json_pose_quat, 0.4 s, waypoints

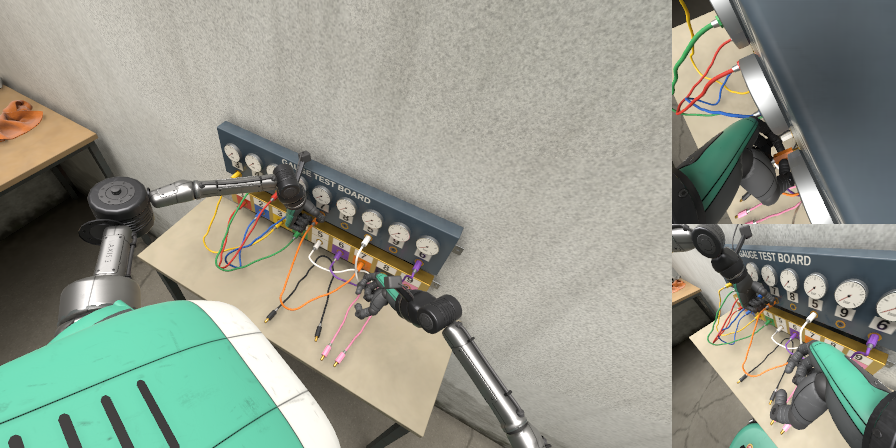R 402 -16 261, -38 54 -75, 90 41 -17, 15, tips 17 26 106, 17 68 108, 6 43 74, -10 40 66, -21 39 60. L 583 192 215, 32 -67 -67, -1 -71 70, 2, tips 17 -35 105, 18 -59 107, 6 -45 62, -10 -44 55, -22 -42 51. Base. Camera 46 -104 967, 58 26 -77, 50 -86 8
{"right": {"position": [0.402, -0.016, 0.261], "rotation": [0.333, -0.532, -0.769, -0.121], "gripper": 0.015, "thumb": [0.017, 0.026, 0.106], "index": [0.017, 0.068, 0.108], "middle": [0.006, 0.043, 0.074], "ring": [-0.010, 0.040, 0.066], "little": [-0.021, 0.039, 0.060]}, "left": {"position": [0.583, 0.192, 0.215], "rotation": [0.374, 0.913, 0.056, 0.154], "gripper": 0.002, "thumb": [0.017, -0.035, 0.105], "index": [0.018, -0.059, 0.107], "middle": [0.006, -0.045, 0.062], "ring": [-0.010, -0.044, 0.055], "little": [-0.022, -0.042, 0.051]}, "base": [0.000, 0.000, 0.000]}

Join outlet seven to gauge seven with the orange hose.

{"right": {"position": [0.403, -0.016, 0.261]}, "left": {"position": [0.588, 0.192, 0.216], "rotation": [0.374, 0.913, 0.057, 0.154], "gripper": 0.000, "thumb": [0.023, -0.064, 0.085], "index": [0.025, -0.033, 0.086], "middle": [0.006, -0.045, 0.063], "ring": [-0.011, -0.043, 0.056]}}
